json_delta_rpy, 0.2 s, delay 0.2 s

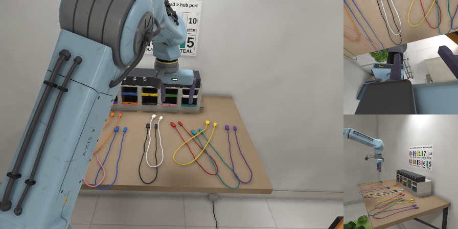R 591 -21 251, -5 -2 -100, 32 -95 0, 72. Camera 15 -242 609, 78 27 -56, 36 -93 5

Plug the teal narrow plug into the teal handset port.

{"arm": {"position": {"x": 6.9, "y": 6.9, "z": -4.2}, "rotation": {"roll": -0.1, "pitch": 0.1, "yaw": 0.2}}}
